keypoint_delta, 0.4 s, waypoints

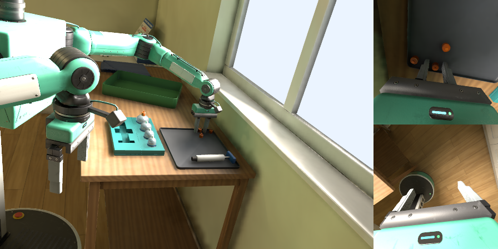R -169 391 555, 0 100 0, -11 0 -99, 110. L 176 616 1334, 0 100 1, -94 0 -33, 33. Base. Camera 633, 7 41 91, 98 -18 0

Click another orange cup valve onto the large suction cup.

R500500500 L500500500531500512469500490 B500500500
